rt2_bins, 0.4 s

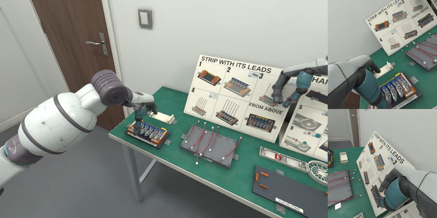R 764 -380 197, -24 20 -95, 94 31 -17, 14, tips 21 40 153, 30 75 154, 6 75 154. L 736 131 77, 4 -4 -100, -90 43 -5, 84, tips 22 14 151, 21 -127 154, 8 -54 94. Base. Camera 242 8 531, 79 8 -61, 10 -100 0

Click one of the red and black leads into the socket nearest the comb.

0 128 128 128 128 128 128 225 128 128 128 128 128 128 128 128 128 127 114 138 128 128 152 107 128 118 128 128 138 130 128 128 128 128 128 128
